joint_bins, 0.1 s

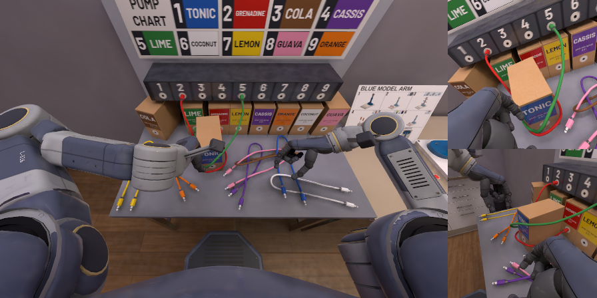R joints 84 63 -78 109 114 -87 -11, 320 -190 1023, -47 40 -79, 65 76 0, 26, tips 15 19 124, 15 76 126, 6 43 74, -10 40 66, -21 39 60. L joints 35 87 -86 139 52 -98 116, 351 71 1027, 5 -25 -97, -98 -20 0, 26, tips 14 -18 124, 15 -76 125, 6 -43 74, -10 -40 66, -22 -39 59. Torso joints 595. Base. Head 0 55. Camera 105 2 1445, 57 0 -82, 0 -100 0

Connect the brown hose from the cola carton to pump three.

128 128 128 128 128 128 128 69 128 128 128 128 128 128 128 128 128 128 128 128 128 128 128 128 128 128 128 128 128 128 69 128 128 128 128 128 128 128 128 128 128 128 128 128 128 128 128 128 107 128 128 128
